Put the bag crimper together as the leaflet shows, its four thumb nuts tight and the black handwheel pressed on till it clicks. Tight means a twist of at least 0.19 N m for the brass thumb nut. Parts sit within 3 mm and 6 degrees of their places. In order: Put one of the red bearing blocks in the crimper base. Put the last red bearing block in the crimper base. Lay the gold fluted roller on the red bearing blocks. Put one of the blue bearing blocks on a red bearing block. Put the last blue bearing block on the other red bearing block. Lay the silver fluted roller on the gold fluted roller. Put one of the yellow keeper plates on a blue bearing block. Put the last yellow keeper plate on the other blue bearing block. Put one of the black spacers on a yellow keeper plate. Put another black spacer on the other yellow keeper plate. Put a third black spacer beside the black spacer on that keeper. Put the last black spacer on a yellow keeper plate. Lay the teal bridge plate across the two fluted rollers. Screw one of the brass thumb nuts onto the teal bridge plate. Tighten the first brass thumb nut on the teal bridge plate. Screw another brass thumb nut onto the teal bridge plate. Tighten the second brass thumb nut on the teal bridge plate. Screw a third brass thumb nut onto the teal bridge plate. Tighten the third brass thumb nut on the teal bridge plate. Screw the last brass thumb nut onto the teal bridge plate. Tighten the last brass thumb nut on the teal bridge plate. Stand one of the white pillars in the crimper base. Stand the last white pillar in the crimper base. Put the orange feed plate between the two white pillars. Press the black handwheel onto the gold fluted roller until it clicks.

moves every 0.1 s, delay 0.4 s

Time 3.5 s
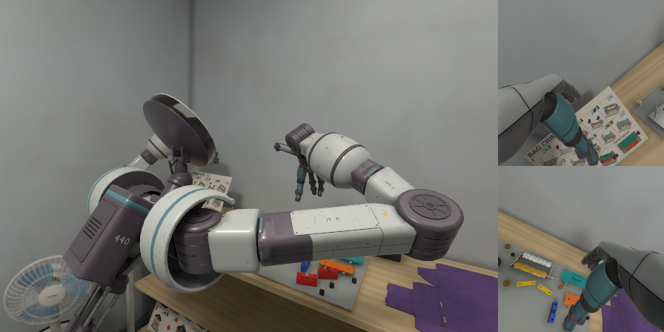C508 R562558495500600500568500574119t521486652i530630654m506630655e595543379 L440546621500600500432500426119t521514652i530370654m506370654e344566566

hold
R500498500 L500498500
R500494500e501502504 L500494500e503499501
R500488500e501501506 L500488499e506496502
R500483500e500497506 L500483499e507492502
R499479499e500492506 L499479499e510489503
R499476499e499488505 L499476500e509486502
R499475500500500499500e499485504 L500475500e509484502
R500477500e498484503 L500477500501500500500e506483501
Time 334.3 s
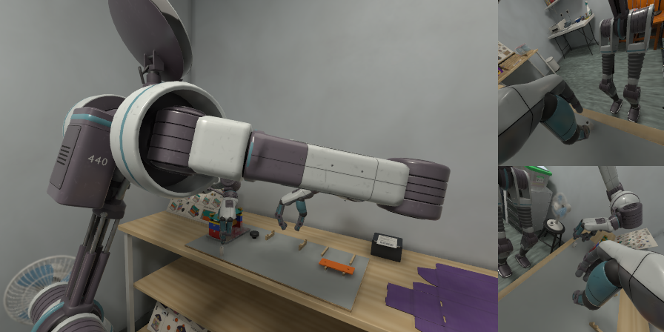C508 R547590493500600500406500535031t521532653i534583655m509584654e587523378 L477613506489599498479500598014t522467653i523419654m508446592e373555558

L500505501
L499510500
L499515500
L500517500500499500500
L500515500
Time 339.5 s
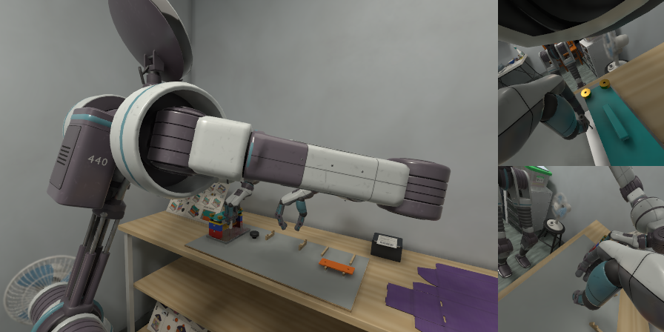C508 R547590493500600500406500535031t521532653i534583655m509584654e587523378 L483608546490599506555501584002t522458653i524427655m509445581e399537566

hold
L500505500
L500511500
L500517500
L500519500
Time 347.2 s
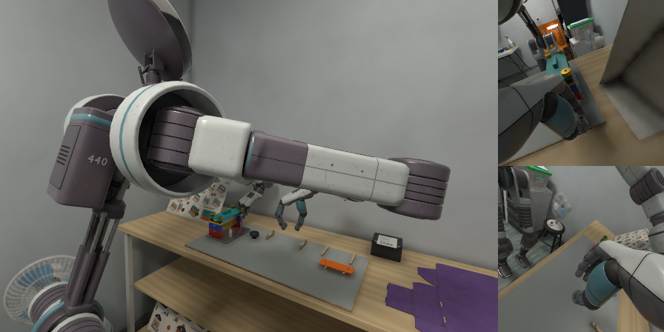C508 R547590493500600500406500535031t521532653i534583655m509584654e587523378 L495622601478597514555500584002t521459653i524429655m509445589e443528555

L499451489e481468513
L500455479t502489497m500500496e478469512
L501461468e478473511
L501468460e479478509
L501470456m500499498e481480507
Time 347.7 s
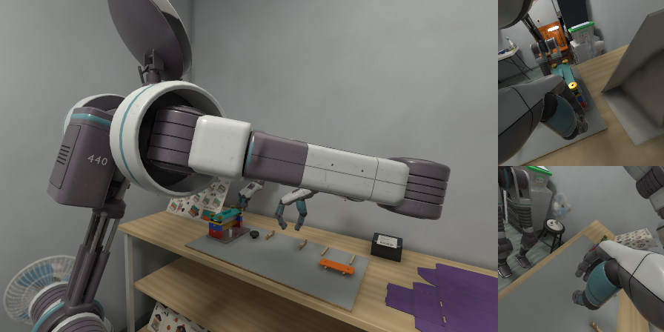C508 R547590493500600500406500535031t521532653i534583655m509584654e587523378 L495605600479597515555499584002t521459653i524429655m509445583e435514561

L501471455e484482505
L501474454e488485504
L501481456e492489503
L501507468e498503501
L501533482e505517499
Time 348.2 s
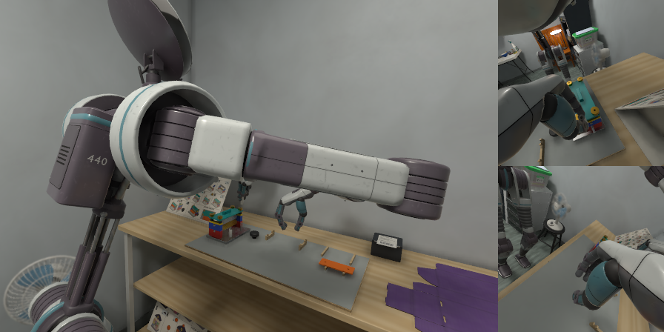C508 R547590493500600500406500535031t521532653i534583655m509584654e587523378 L495586582479596516555499583002t521459653i524429655m509445579e424501565

L501551493e508527498
L501552498e509528497
L500543500e507523497
L500529500e505515498
L500515499
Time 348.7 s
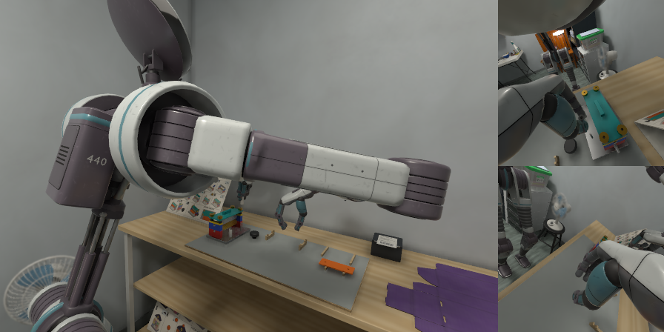C508 R547590493500600500406500535031t521532653i534583655m509584654e587523378 L495589565478596515555499583002t521459653i524429655m509444579e423504565

hold
hold
hold
L499501500
L499501499
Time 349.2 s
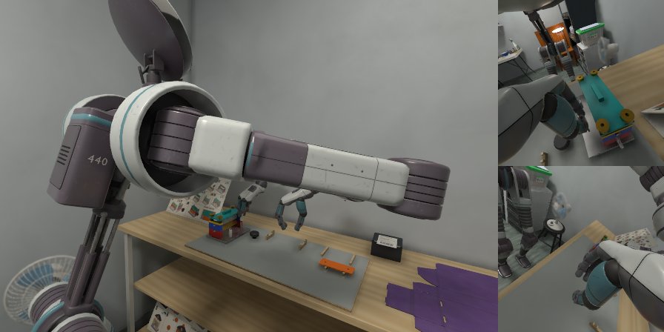C508 R547590493500600500406500535031t521532653i534583655m509584654e587523378 L496605565478596514555500584002t521459653i524429655m509444579e426512564

L498502498501500499500
hold
L499502500
L500504500
L500506500
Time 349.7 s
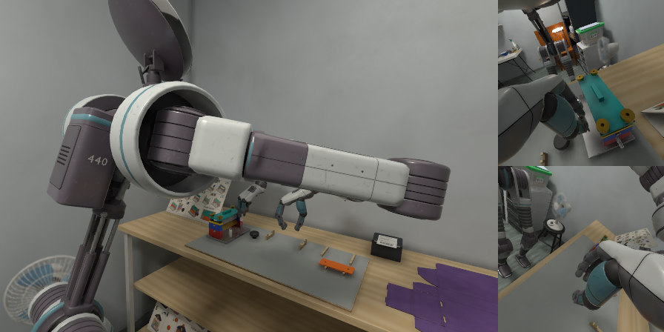C508 R547590493500600500406500535031t521532653i534583655m509584654e587523378 L495605565478597515555500584002t521459653i524429655m509444579e425512565

L500506500
L500505500
L500505500
L500505500
hold
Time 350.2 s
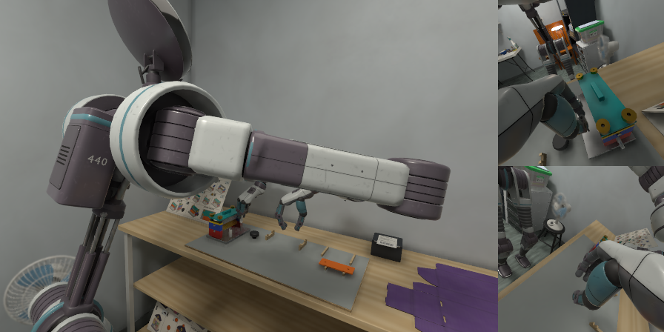C508 R547590493500600500406500535031t521532653i534583655m509584654e587523378 L495607565479597515555499584002t521459653i524429655m509444579e425513565

hold
hold
L500507500
L500515500
L500522500e505509497
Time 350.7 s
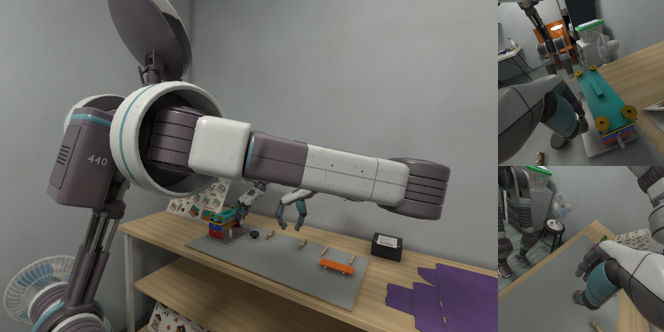C508 R547590493500600500406500535031t521532653i534583655m509584654e587523378 L495610565479597515555499584002t521459653i524429655m509444579e425514564

L500521501
L500515500
L500508500
L500502500
L500501500
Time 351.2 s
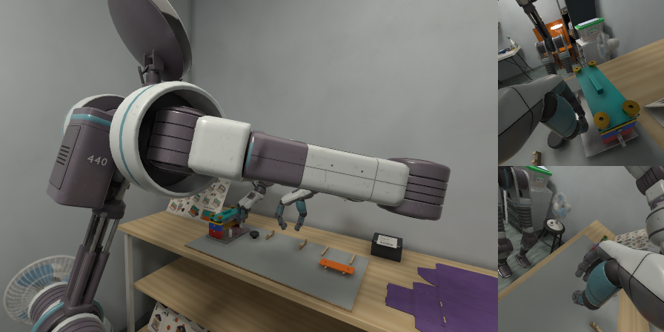C508 R547590493500600500406500535031t521532653i534583655m509584654e587523378 L495616565479597515555499584002t521459653i524429655m509444579e427518563

hold
hold
Rt500498501i500504500m500501500
Rt499481503i500525500m500513501
Rt498455498i499552491m499538497
